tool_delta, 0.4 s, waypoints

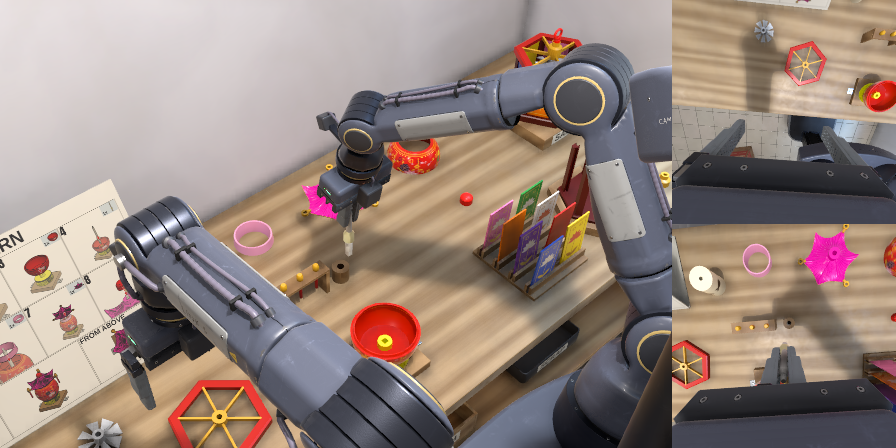R 10 962 943, -12 98 14, 77 0 64, 9. L -178 819 553, 0 100 0, 77 0 64, 110. Base. Camera 1160, -1 72 69, 100 1 0

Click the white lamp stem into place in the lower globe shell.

R375456466500500500491 L500500500500500500500 B500500500
